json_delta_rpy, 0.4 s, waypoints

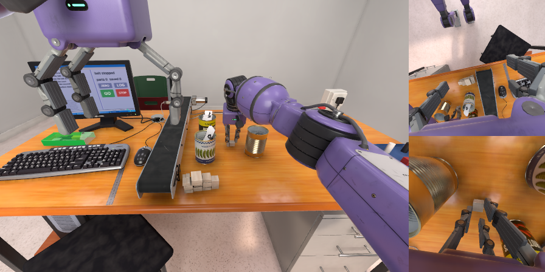R 879 -141 789, 21 -6 -98, 15 99 -3, 22. L 477 108 1063, 0 0 -100, 0 100 0, 128. Camera 250 -1 1172, 86 -2 -51, -2 -100 0

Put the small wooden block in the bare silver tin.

{"right": {"position": {"x": 0.0, "y": -0.5, "z": 83.9}, "rotation": {"roll": 3.6, "pitch": -4.3, "yaw": -4.8}, "grip": 0.10}, "left": {"position": {"x": -0.6, "y": -0.2, "z": 0.4}}}
